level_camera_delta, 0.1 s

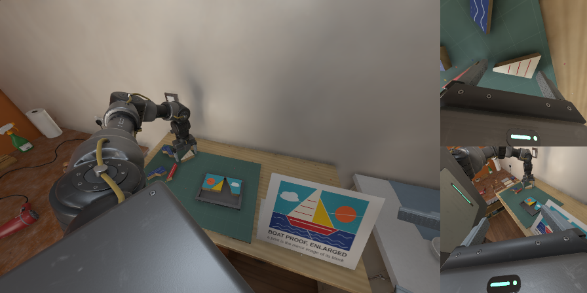R 240 234 61, -69 41 60, 66 0 75, 110. L -193 655 647, 0 100 0, 82 0 57, 103. Base. Camera 1632, 0 67 74, 100 0 0

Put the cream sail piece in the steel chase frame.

R500500500 L501500500500500500460 B500500500
